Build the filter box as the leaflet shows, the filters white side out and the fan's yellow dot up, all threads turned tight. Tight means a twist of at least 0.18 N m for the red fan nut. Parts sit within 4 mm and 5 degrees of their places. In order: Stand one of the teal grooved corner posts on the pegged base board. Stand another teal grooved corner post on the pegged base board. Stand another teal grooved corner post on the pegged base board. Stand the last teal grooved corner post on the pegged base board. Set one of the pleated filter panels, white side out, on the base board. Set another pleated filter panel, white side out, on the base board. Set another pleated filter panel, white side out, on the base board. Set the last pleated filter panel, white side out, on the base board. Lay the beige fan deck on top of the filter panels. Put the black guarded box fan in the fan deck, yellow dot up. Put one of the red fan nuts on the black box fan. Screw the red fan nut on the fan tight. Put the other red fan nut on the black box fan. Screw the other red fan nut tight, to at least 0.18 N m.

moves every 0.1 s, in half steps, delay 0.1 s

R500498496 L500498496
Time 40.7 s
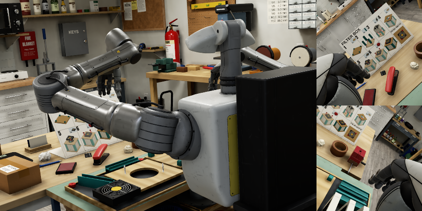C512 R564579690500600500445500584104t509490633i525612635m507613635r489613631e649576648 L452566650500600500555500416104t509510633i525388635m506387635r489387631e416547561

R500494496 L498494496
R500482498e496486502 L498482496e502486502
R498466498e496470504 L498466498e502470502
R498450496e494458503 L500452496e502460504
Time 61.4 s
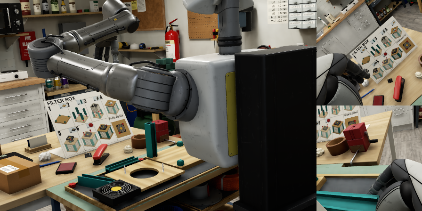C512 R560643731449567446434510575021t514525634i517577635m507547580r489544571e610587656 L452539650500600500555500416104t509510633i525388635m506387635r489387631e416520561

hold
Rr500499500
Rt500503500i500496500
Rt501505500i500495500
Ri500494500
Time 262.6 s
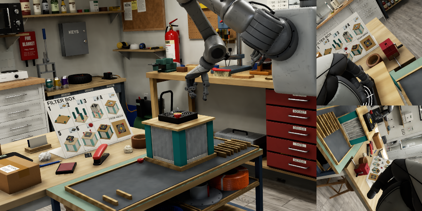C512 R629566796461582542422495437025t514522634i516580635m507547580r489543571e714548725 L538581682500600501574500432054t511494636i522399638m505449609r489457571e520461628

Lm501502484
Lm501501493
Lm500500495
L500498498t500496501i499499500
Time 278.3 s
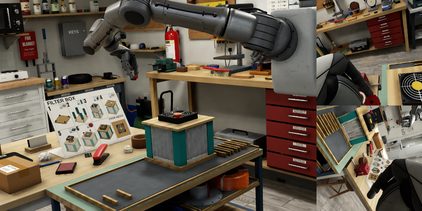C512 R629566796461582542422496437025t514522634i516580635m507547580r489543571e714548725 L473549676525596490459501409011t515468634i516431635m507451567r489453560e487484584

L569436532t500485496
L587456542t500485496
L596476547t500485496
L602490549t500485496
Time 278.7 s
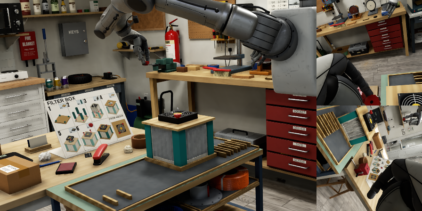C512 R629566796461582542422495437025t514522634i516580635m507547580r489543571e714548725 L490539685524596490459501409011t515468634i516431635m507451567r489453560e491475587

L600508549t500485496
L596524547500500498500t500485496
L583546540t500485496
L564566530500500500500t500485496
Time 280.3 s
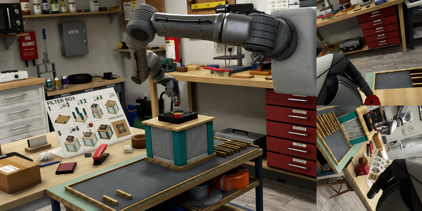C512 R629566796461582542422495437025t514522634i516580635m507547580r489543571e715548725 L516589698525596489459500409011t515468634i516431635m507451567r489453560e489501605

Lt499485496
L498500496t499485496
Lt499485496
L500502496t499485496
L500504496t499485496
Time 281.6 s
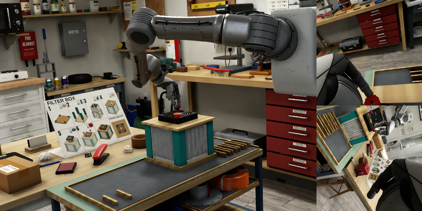C512 R629566796461582542422495437025t514522634i516580635m507547580r489543571e714548725 L516593698525596489459500409011t516468634i516431635m507451567r489453560e488504606

Lt499485496
Lt499485496
Lt499485496
Lt499493498i501507498
Lt500501500i500501500
Li500499500
Lt500501500
hold
Lt500501500i500499500
L500498498t499504500i500496500
Li500496500
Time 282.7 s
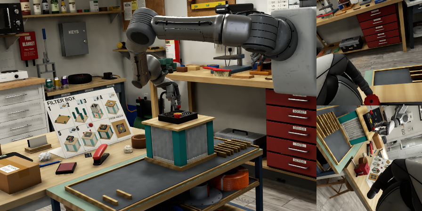C512 R629566796461582542422495437025t514522634i516580635m507547580r489543571e714548725 L516593698525596489459500409014t515470634i516428635m507451567r489453560e488504606

Li500498500m500501503r500501503
Lm500501506r500502506
L500494496t500501500m500501506r500503507
L500488496m500500507r500502506
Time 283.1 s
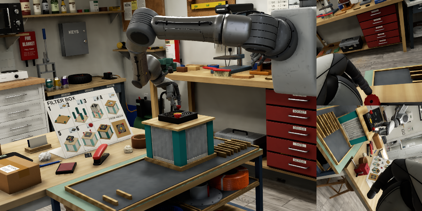C512 R629566796461582542422495437025t514522634i516580635m507547580r489543571e714548725 L516593698525596489459500409019t515473634i516425635m507452573r489456566e488504606

L500476496m499499504r500501505
L500460498m499500502
L500454498m500500502
L500460496m500500502
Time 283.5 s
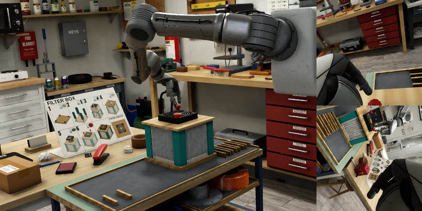C512 R629566796461582542422495437025t514522634i516580635m507547580r489543571e714548725 L516587698525596489459500409019t515474634i516425635m507452577r489457571e489499605

L500474496m500500502
Lm500500502
L498496498
Lm500500501
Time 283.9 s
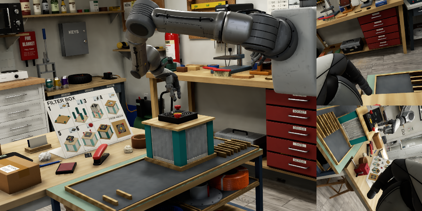C512 R629566796461582542422495437025t514522634i516580635m507547580r489543571e714548725 L516583698525596489459500409019t515474634i516425635m507453579r489457571e489497604

hold
Lt500501500i500498500m500500501
Lt498509502i501490502m499501512
Lt496521502i503478502m498485537
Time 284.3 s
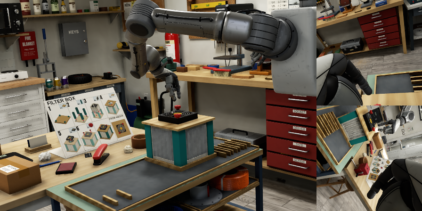C512 R629566796461582542422495437025t514522634i516580635m507547580r489543571e714548725 L516583698525596489459500409023t514477635i517421636m507453583r489457571e489497604

Lt496526500i507471500m497454550
Lt496526497i505476497m499440538
Li506486497m502457515
Lm503476502
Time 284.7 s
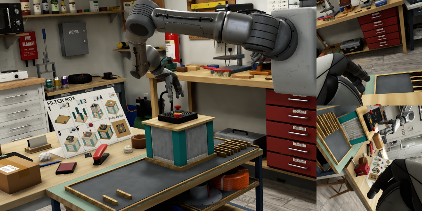C512 R629566796461582542422495437025t514522634i516580635m507547580r489543571e714548725 L516583698525596489459500409098t509508634i523389635m505397635r489457571e489497604

hold
hold
L502498496502506502500t501495501i500506501m500507500
L502498496503510506500t501492501i500510501m500511500
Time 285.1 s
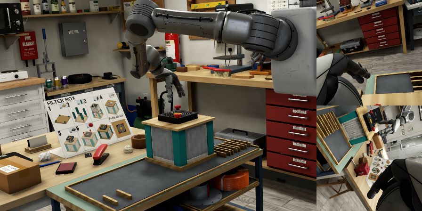C512 R629566796461582542422495437025t514522634i516580635m507547580r489543571e714548725 L516583698524596489458500409103t509509633i526389635m507390635r489457571e489497604

L502498496505518511500t502489500i500511500m500512500
L502496496509524515500t502490500i500510500m500510500
L504496496510528517500t502491500i500510500m500510500
L505498494512530517500t501491500i500510500m500510500
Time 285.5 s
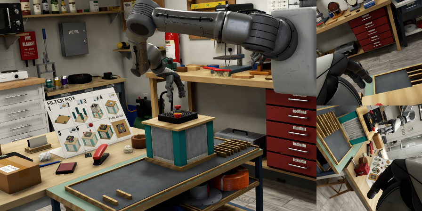C512 R629566796461582542422495437025t514522634i516580635m507547580r489543571e714548725 L516583698513599491444500417074t511495634i525404636m507405635r489457571e489496605

L505498494512530517500t502490500i500511500m500511500
L503498494513528515500t502490500i500510500m500511500
L503496494511520511500t502490500i500511500m500511500
L503498494507514507500t502490500i500505500m500505500
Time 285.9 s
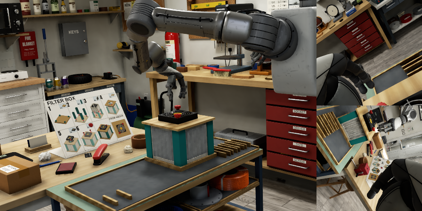C512 R629566796461582542422495437025t514522634i516580635m507547580r489543571e714548725 L516583698502600499429500429048t513483634i526418636m507419635r489457571e489496605

Lt501496500i500505500m500504500
Lt500497500i500503500
Lt500501500i500501500m500501500
Lt500495499i500503499m500503499r500500499
L500500498t500499500i500501500m500501500r500500501
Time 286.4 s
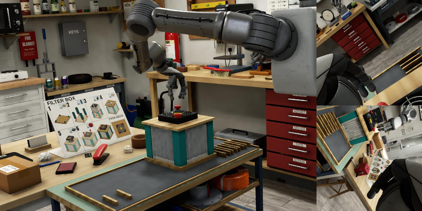C512 R629566796461582542422495437025t514522634i516580635m507547580r489543571e714548725 L516583698500600500427500432039t514478634i525423636m507423635r489457571e489496605

L498506496500506500500t500499500i500501500m500501500r500500501e503506510
L498516496500510500500t500495500i500503500m500502500r500500499
L498526498500516500500t500500501i501500500m500499500r499500500
L500534498500518500500i500499500r499500500
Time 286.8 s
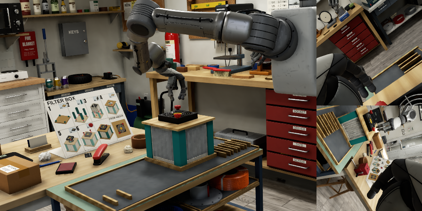C512 R629566796461582542422495437025t514522634i516580635m507547580r489543571e714548725 L516585697500600500424500435032t515474634i526426635m507425635r489457571e489499607

L500532498500518500500t500502500r500500501
L500526496500514500500
L500518496500510500500
L500512496502508502500
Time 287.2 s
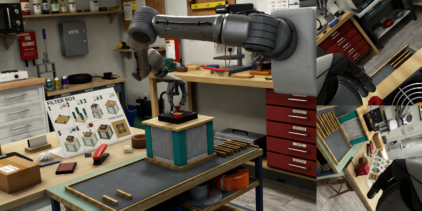C512 R629566796461582542422495437025t514522634i516580635m507547580r489543571e714548725 L516592698500600500417500445036t514475634i526424635m507423635r489457572e490504610

hold
L500502496500500500500
hold
Lt501496500i500503500m500503500
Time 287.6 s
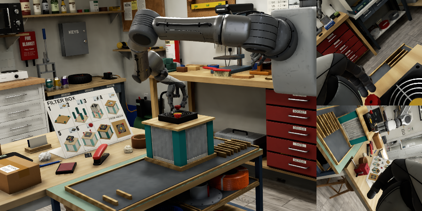C512 R629566796461582542422495437025t514522634i516580635m507547580r489543571e715548725 L516593698500600500416500446036t514475634i526424635m507423635r489457572e490505610

Lt501495500i500505500m500505500
Lt501495500
Lt501496500i500505500m500505500
Lt501497500i500505500m500505500
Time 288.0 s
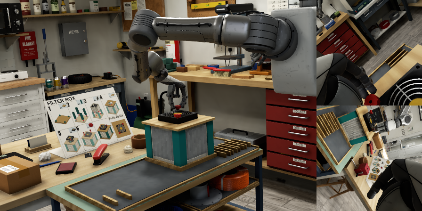C512 R629566796461582542422495437025t514522634i516580635m507547580r489543571e714548725 L516593698500600500416500446026t515470634i526429635m507428635r489457572e490505610

Lt501497500i500505500m500505500
Lt500501500i500501500m500502500
Lt500493498i499503498m500503498r500500499
Lt501484496i499507498m500506497r500500497
L498498496t502478493i499510497m499509496
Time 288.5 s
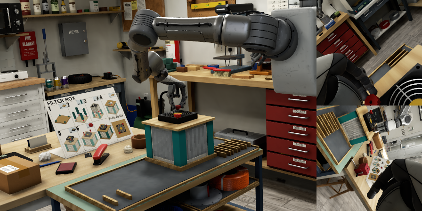C512 R629566796461582542422495437025t514522634i516580635m507547580r489543571e714548725 L516593698500600500416500446020t516468634i525432635m507432635r489457570e490505610

Lt502480493r500500497
Lt502480493i498511496m500510496r500500497
Lt501481494r500500497
Lt501481494i498511497r500500497
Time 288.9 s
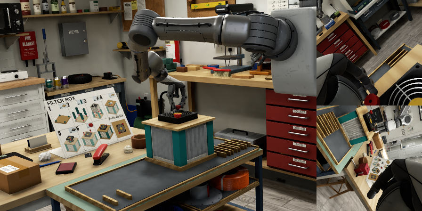C512 R629566796461582542422495437025t514522634i516580635m507547580r489543571e714548725 L516593698500600500416500446018t516467634i526432635m507432635r489457567e490505610

Lt501481494r500499497
L500498498500524500500t501480494r500499497
L500498498500568500500t501480494r500499497
L500498500500600500500t501480493
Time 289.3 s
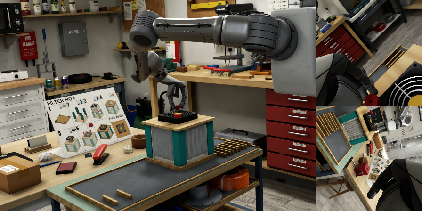C512 R629566795461582542422496437025t514522634i516580635m507547580r489543571e715548725 L516593697500600500406500465019t516467634i526432635m507432635r489455562e492508614

L500498500500610500500t501480493r500499498
L502498498500612502500t501480493
L502498498500614502500t501481493r500498499
L502498498498614502500t501481493
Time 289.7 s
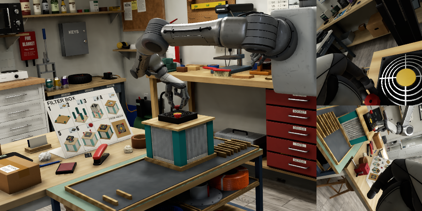C512 R629566796461582542422496437025t514522634i516580635m507547580r489543571e715548725 L516593698500600501409500542018t516467634i526432635m507432635r489454560e504514632

L502498498498612502500t501481494
L502498498500612502500t501481494e574490571
L502496496500614502500t501481494
L502496496500614504500t501481494
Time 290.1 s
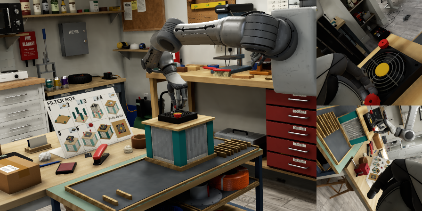C512 R629566796461582542422496437025t514522634i516580635m507547580r489543571e715548725 L516593698501600501466500594019t516467634i526432635m507432635r489453560e517511645

L502498496500614504500t501480494
L502498496500614502500t502480494
L500498496500614502500t502480494
L500498496500612502500t502480494m499509497
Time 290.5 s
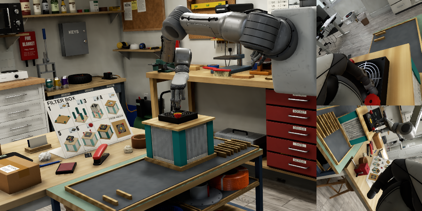C512 R629566796461582542422495437025t514522634i516580635m507547580r489543571e715548725 L516594698500600500544500590018t516467634i526433635m507432635r489453560e522499648

L500498496500612502500t502480494e511432491
L500498496500614500500t502480493
L500496496500614500500t502480493
L501498494500612500500t502480493
